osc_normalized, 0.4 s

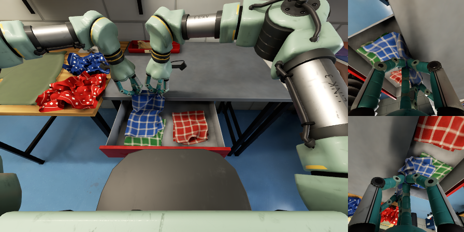R 527 71 837, 8 17 -98, -97 23 -4, 3, tips 0 -11 144, 8 3 142, -8 5 142. L 528 169 827, 5 -17 -98, 99 14 3, 4, tips 0 11 143, 8 -4 142, -8 -6 142. Base. Head 0 52. Camera 101 1 1202, 62 0 -79, 0 -100 0

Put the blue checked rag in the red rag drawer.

[-0.038, 0.004, -0.047, 0.000, 0.000, 0.000, 0.75, 0.000, 0.000, 0.000, 0.000, 0.000, 0.000, 0.000, 0.000, 0.000, -0.040, 0.004, -0.047, 0.011, 0.014, -0.001, 0.79, 0.000, 0.000, 0.000, 0.000, 0.000, 0.000, 0.000, 0.000, 0.000, 0.000, 0.000, 0.000, 0.000, 0.000]
